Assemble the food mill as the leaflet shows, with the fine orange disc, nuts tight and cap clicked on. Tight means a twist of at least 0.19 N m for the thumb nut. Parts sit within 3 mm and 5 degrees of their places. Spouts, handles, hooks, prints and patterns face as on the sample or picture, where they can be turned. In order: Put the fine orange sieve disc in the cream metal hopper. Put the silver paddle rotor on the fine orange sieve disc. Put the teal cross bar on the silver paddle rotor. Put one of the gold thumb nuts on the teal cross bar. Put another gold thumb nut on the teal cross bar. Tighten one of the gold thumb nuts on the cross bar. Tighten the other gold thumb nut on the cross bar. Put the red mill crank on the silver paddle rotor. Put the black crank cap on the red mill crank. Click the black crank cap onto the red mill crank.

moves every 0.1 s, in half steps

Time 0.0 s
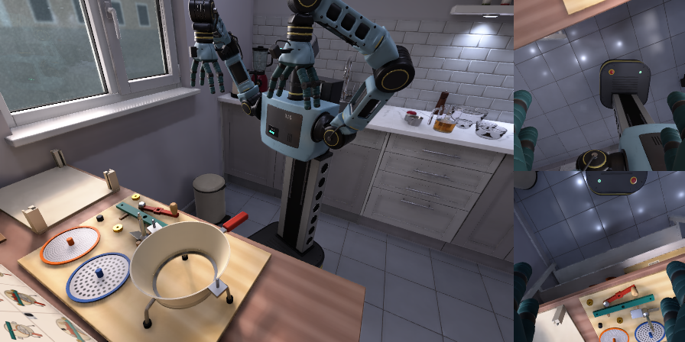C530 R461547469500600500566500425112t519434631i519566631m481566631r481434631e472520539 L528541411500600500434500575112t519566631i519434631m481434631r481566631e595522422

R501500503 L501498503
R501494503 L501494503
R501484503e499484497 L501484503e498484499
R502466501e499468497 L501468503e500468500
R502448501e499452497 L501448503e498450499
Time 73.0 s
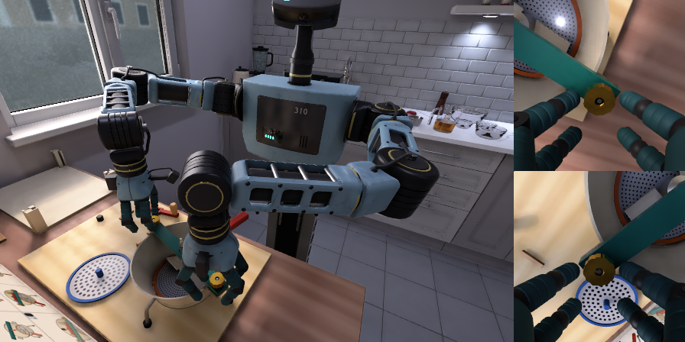C530 R441601356500600501518501402032t518476631i519525631m481524631r481476631e415541428 L488601315500600500599500486033t519525631i519476631m481476631r481525631e562554332

R501500503497504501500 L502500501502504501500
Rt500504500i500495500 L502500501t500495500i500506500m500505500r500495500
R503500504500512500500t500504500i500495500m500496500r500504500 L502500501500512500500t500496500m500504500r500495500
R502498510500550500500t500505499i500490497m500491498r500509498 L495500504500550500500t500498499i500506498m500505498r500496499
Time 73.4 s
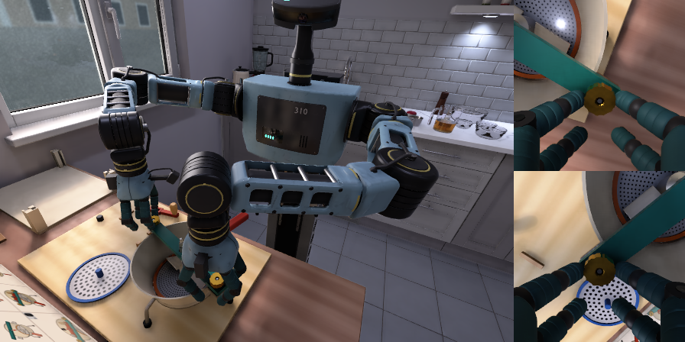C530 R441601357500600500514500401024t518480631i519520631m481518631r481481631e415541429 L487601315500600501598500482023t519520631i519481632m481482631r481518631e562554332

R504500518500596500500t500517493i500472487m500474488r500526488 L489500508499598502500t500490496i500518492m500517493r500484493
R506498523500634500500t500526486i500460474m500463476r500537476 L485498512499636502500t500483493i500529486m500526487r500475488
R511498526500654500500t500522489i500465479m500474483r500526483e497494514 L485498517499654502500t500483493i500529485r500477488
R517498524500662500500t501520491i500468483m500482490r500518490e499490511 L487498520499660502500t499483493i500529486m500514493r500486493
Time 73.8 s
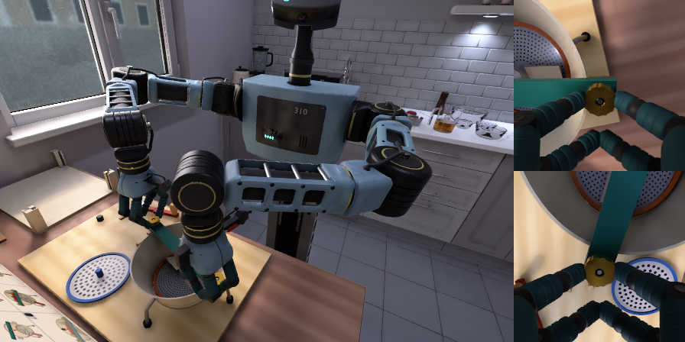C530 R441602360500600500449500414019t518483629i519518630m481505626r481495626e414541431 L485602316500600501565501424019t519518630i519483631m481495626r481506626e560554333

R521498520500664500500t501518493i500470485m500485492r500515492e500486509 L492498525499664502500t499485494i500526488m500511495r500489495
R524498515500664500500t500517494i500472487m500487493r500513493 L498498526499664502500t500486495i500524489m500510496r500490496
R527498509500664500500t500516494i500474488m500488494r500512494 L501498528499664502500t500487495i500523490m500508496r500491496
R529498506501664498500t500514495i500476489m500490495r500510495 L507498526500664500500t500488496i500521491m500507497r500493497
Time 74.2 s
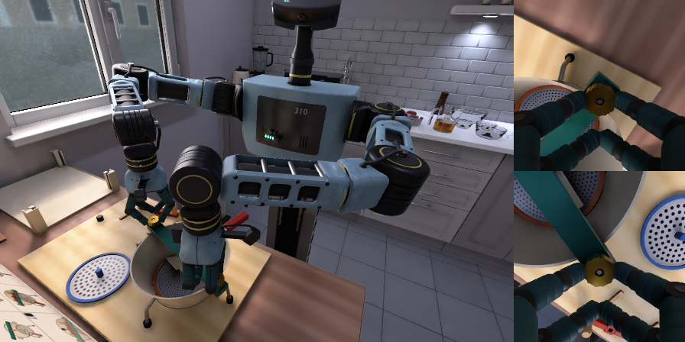C530 R445602362500600500401500484019t518482630i519518631m481505626r481494626e415540432 L484602320500600501484500401019t519518630i519483631m481495627r481506627e559553333

R530498499498666499500t500513496i500478491m500492497r500508497e506492483 L512498524500664500500i500520492m500506497r500494497
R528498494498666499500t500512496i500480492m500493497r500507497e507488481 L518498523500664500500t500489497i500519493m500505498r500495498
R526498489500666500500t500511497i500481493m500494498r500506498e510484476 L522498518499664502500t500490497i500518493m500504498r500496498
R522498484500664500500t500510497i500483494m500496498r500504498e511486474 L526498516499666502500t500491498i500517494m500503499r500497499
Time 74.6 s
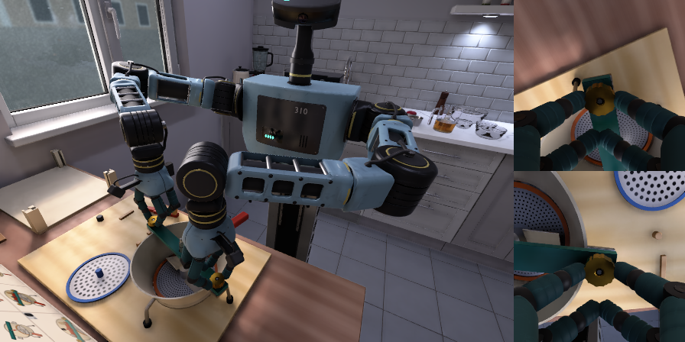C530 R449602361500600500425500566020t518482630i519518631m481506627r481494627e415538430 L486602323500600501414500449020t519518630i519482631m481494627r481507627e562553332

R516498481500664500500t500509498i500484495m500498499r500503499e512488472 L528498510499666502500t500492497i500516494m500502499r500498499
R512498477500664500500t501508497i500486495m500499499r500501499e512490472 L528498503500666500500t500493498i500514495m500501500r500499500
R507498477500664500500t501507498i500488496m500501500r500499500e513486475 L528498499500664500500i500512496m500499500r500501500
R501498476500664500500t500506499i500490497m500502501r500498501e512488477 L526498493500664500500t499494498
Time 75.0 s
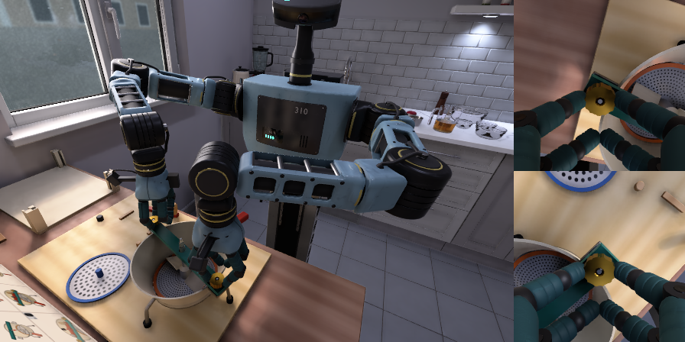C530 R450602357500600500502500600021t519482631i519518631m481507627r481493627e417536426 L490602323500600500406500534020t519519631i519482631m481493628r481508628e566553331

R496498478500666500500t500505499m500502501r500498501e513486480 L524498488500664500500i500511496m500499500r500501500
R490498479500666500500i500490497m500502501 L520500483500664500500
R484500483500666500500t500505498i500492497m500502501r500497501 L516500481499664502500i500512496
R482498486499664502500t500504499i500493498m500503501r500497501 L511498479499664502500t500493498i500513496m500501500r500499500
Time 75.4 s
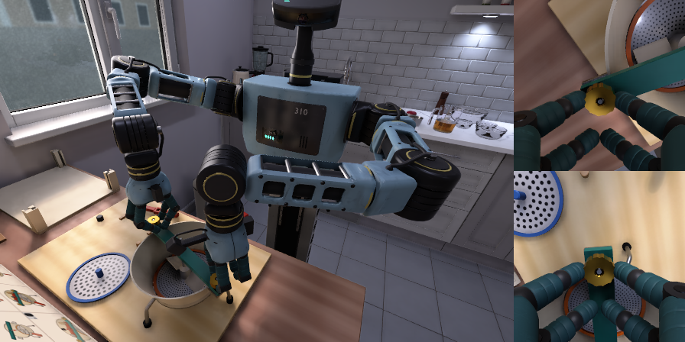C530 R448602354500600500579500561021t518481631i519519631m481509628r481490628e419534424 L493602321500600500466500594020t518519630i519482631m481493628r481509628e569553330

R480500492500664500500i500494498m500503501r500497501 L505498478499666502500i500514495m500502499r500498499
R477498497500664500500i500492498m500502501e504486500 L498498477500666500500t500492498
R476498503500664500500t500505498i500491497m500499500r500501500 L495498479500666500500
R478498509500664500500t500506498i500490497m500498499r500502499 L490498481500664500500t500493498i500513495r500499500
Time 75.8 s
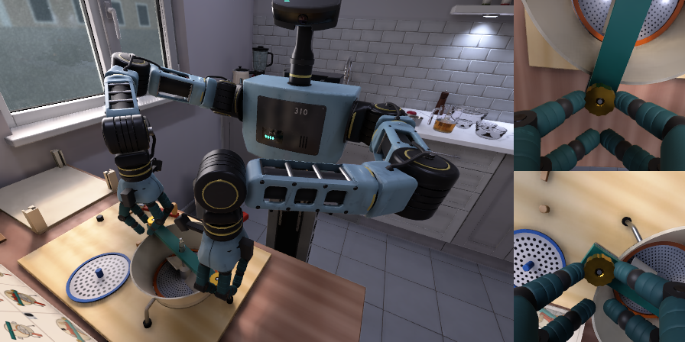C530 R444602353500600500598500479021t518481631i519519631m481511629r481489629e419532424 L492602317500600501551499586020t519518631i519482631m481494627r481508627e568552330

R480500512500658500500t500504499i500493498 L486500484499658502500t500495498i500510497m500500501
R486498511500618500500t500501500i500498499m500501500r500499500 L489500490499618502500t500498499i500503499m500500501r500499500
R494498508499564502500t500499500i500501500m500503501r500497501 L496498495499566502500t500501500i500499500m500499500r500501500
R504498500499484502500t500496500i500503500m500505501r500495501 L505498503500484500500t500503500i500497500m500497500r500503500
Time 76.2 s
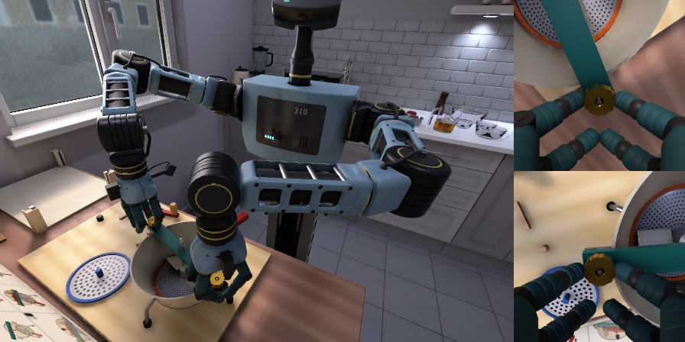C530 R442602354500600500569500428024t518480631i519520631m481511629r481488629e419531426 L490602315500600501590500543023t519519631i519480631m481493628r481508628e566552331

R514498494499416502500t500494500i500505500m500506501r500494501 L513498509500416500500t500505500i500496500m500495500r500506500
R522500491500368500500i500505500m500510501r500490501e505508482 L519500516500368500500t500506500i500494499m500488502r500511502
R526500493500346500500t501498500i500503500m500509501r500491501e505508482 L519500521500346500500t500503501i500496500m500487503r500512503
R529498497500338500500m500507501r500493501e504508484 L514500525500338500500i500498500m500489503r500510503
